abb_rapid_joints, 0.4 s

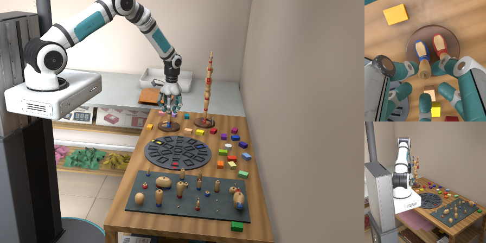R joints -59 54 84 1 42 32, 371 530 110, -1 1 -100, 89 45 0, 38, tips 0 -27 147, 26 -9 147, 16 22 147, -16 22 146, -25 -8 146. Torso joints 723. Base. Camera 809 -1038 790, -21 89 -41, 96 26 6
MoveAbsJ [-59.2,54.0,83.6,1.0,41.8,31.6], vmax, fine, tool0;
g_MoveTo 37.8;
Set_thumb [0.0,-27.4,147.0];
Set_index [25.8,-8.6,146.7];
Set_middle [15.6,21.9,146.7];
Set_ring [-15.5,21.5,146.5];
Set_little [-25.3,-8.2,146.4];
Set_torso [723.2];
Set_base [0.0,0.0,0.0];

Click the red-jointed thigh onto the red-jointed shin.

MoveAbsJ [-54.6,46.8,94.2,1.1,38.7,26.9], vmax, fine, tool0;
g_MoveTo 38.0;
Set_thumb [0.0,-27.2,146.9];
Set_index [26.6,-8.9,146.2];
Set_middle [16.1,22.3,146.5];
Set_ring [-15.4,21.4,146.5];
Set_little [-25.3,-8.5,146.5];
Set_base [-0.1,-0.1,0.0];
